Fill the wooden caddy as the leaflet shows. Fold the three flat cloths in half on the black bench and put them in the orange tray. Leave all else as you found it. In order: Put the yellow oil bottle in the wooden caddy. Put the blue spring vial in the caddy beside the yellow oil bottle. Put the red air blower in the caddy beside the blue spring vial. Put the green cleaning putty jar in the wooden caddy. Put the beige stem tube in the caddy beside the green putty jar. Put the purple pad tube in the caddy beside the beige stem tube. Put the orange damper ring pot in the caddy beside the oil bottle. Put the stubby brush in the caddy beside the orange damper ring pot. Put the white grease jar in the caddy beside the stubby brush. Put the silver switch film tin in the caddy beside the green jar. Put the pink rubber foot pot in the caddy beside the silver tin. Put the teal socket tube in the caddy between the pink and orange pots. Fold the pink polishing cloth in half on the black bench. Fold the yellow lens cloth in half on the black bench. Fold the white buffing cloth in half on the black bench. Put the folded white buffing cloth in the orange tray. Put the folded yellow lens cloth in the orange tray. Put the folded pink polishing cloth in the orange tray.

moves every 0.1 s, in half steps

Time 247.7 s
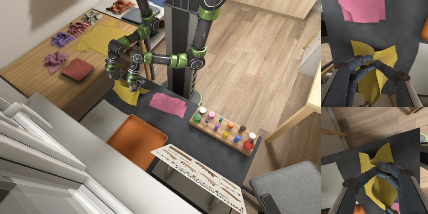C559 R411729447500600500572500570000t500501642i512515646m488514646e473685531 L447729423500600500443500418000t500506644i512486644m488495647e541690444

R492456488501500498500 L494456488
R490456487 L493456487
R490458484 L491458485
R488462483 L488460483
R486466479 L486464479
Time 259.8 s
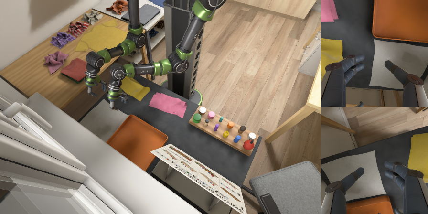C559 R388723415500600501572499569046t500468645i512531647m488531646e449689495 L425723389501600500443501418045t500532645i512469646m488469647e514683432

R457532439 L458532435
R458536440 L459534436
R458538440 L459536436
R458538440 L459538436
R458540440 L459538436
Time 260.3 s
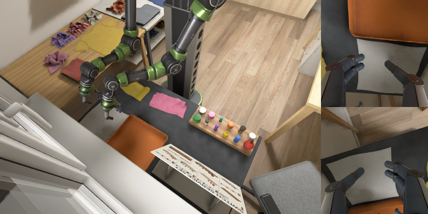C559 R379730403500600501572499569046t500468645i512531647m488531646e442686485 L416730376501600500443501418045t500532645i512469646m488469647e505678425

R459540443 L461540440
R465546451 L466546447
R472552459 L471552456
R481558472 L480556471
R490558484 L490558481
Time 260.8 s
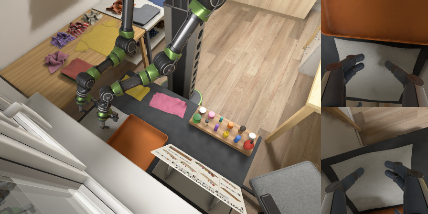C559 R372740394500600501572499569046t500468645i512531647m488531646e435682477 L409739366501600500443501418045t500532645i512469646m488469647e496671419

R496550492 L498550490
R500540497 L501540496
R501526498 L501524498
hold
hold
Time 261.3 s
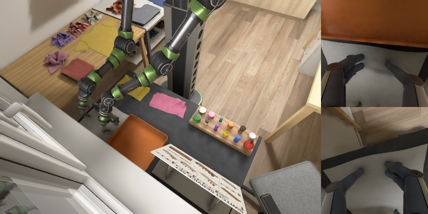C559 R372747393500600501572499569046t500468645i512531647m488531646e434682475 L409747365500600500443500418045t500532645i512469646m488469647e493668417

hold
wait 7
R502502501 L502500501
R502504501 L502502501
R502506501
R502508501 L503502500
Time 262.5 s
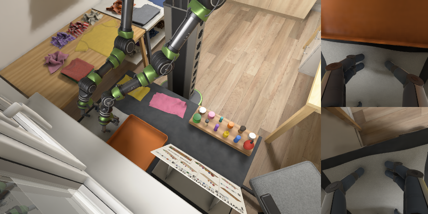C559 R372748393500600500572500569046t500468645i512531646m488531646e434682475 L409748365500600500443500418045t500532645i512469646m488469647e493668417

R502506501 L503502500
L503504500
R502504501
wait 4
Rt500504500i500495500m500495500 Lt500495500i500504500m500505500
L502504501
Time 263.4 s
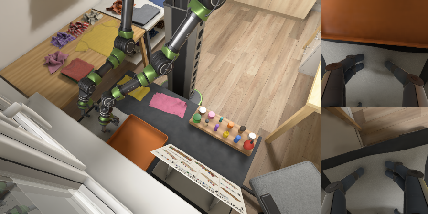C559 R371748393500600500572500569046t500468645i512531646m488531646e434681475 L409748365500600500443500418045t500532645i512469646m488469647e493667417

Rt500505500 Li500505500
Rt500505500i500495500m500495500 Lt500495500i500505500m500505500
Rt500505500i500495500m500495500 Lt500495500
Rt500505500i500495500m500495500 L503504500t500495500i500505500m500506500
Rt500505500i500494500 Lt500495500i500505500m500501500
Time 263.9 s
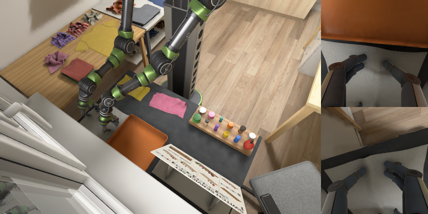C559 R372748393500600501572500569039t500473646i512530647m488529647e434681475 L409748365500600500443500418036t500526646i512475646m488469647e493667416

Rt500505500m500494500 L503502500t500495500i500505500
R502504501t500505500i500494500m500499500 Lt500494500i500505500
Rt500506500 Li500505500
R502504501t500506499i500494499 L503504503t500494499i500505500
Rt500506499i500498499 Lt500494499i500505500
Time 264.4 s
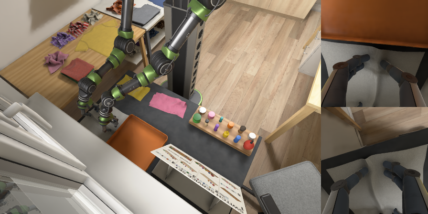C559 R371747393500600500572500569033t500477646i512527647m488528647e434681475 L408748364500600500443500418029t500521646i512481646m488469647e493667416

Rt500506499 Lt500494499i500505500
R502502501t500505500 Lt500495500i500505500
Rt500505500i500499500 L503506503t500495500i500505500
Rt500505500 Lt500499500i500506500
R503504503t500505500 L505504504t500498499i500503499m500502499
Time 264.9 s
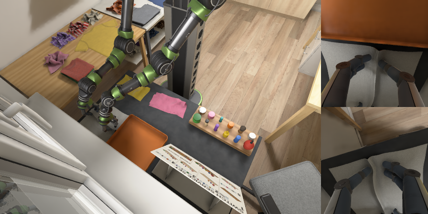C559 R371748393500600500572500569025t500485646i512526647m488529647e434681475 L408748365500600500443500418022t500517646i512485648m488470647e493667417

Rt500505500 Lt500492497i500507497m500506498
Rt500505500 Lt500487495i500510496m500510498
R503506503t500503499i500498500m500497500 Lt500485494i500511496m500511498
Rt500508496i500493498m500492498 Li500508497
Rt500513494i500489497m500488497 Lt500493498i500507498m500507499
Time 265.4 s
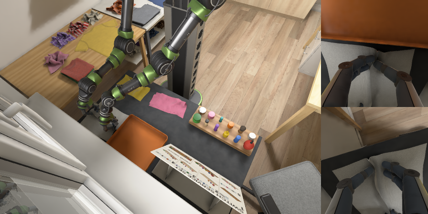C559 R372748393500600500572500569016t500491644i512523646m488526646e434682475 L409748365500600500443500418001t500505642i512492644m488481644e493667417

R503504503t500513494i500488497m500488497 L503502500t500494498
Rm500490498 L501504498t500494498i500508498
Ri500494499m500492499 Lt500493497i500509497m500502499
R500502500t500504499i500495499m500494499 Lm500502499
Ri500495499
R500504500t500504499i500495499m500495499 Lm500502500
Rt500504499i500494499m500494499
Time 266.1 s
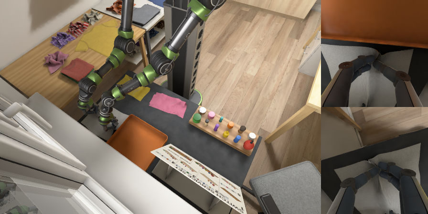C559 R372748393500600500572500569000t500501641i512516645m488518645e434681475 L409748365500600500443500418000t500504642i512492645m488485644e493667417

hold
Rt500505498i500493498 L503504500
Rm500493498 Li500510497
Ri500492498
hold
hold
Rt500505498
R502504501
hold
Rm500493498
hold
hold
Rt500506498
hold
hold
Rt500506497i500491497m500493498
R502504501
Rm500492498
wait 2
R502498501i500491498m500493498 L503496500t500494498i500509497
R502490501t500505498i500492498 L503490500
R502484501t500504498m500494498 L502482501t500495498m500501500
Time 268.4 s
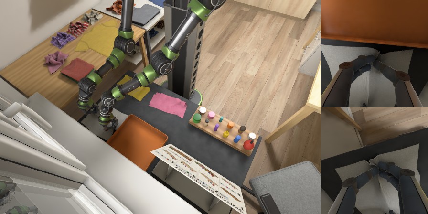C559 R372748393500600501572500569000t500502642i512516646m488516646e434682475 L409748365500600500443500418000t500504642i512492645m488485644e493667417

R503478500498498499500 L500478500t500495498i500509497
R503476500 L500474503
R503474500 L500474503
R502476501 L502474501
R500476500 L500474500
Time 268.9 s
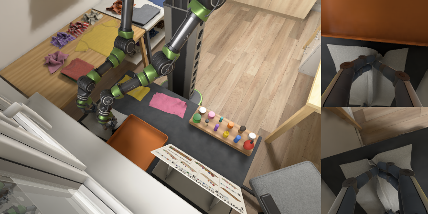C559 R372744392501600500571500570000t500502642i512515646m488515645e434682475 L408744365500600500443500418000t500504642i512493646m488486644e494669417

R501476498 L502476501i500509497
R501476498 L502474501
R501474498 L502476501
R501474498 L502474501t500495498
R501474498t500504499 L502476501
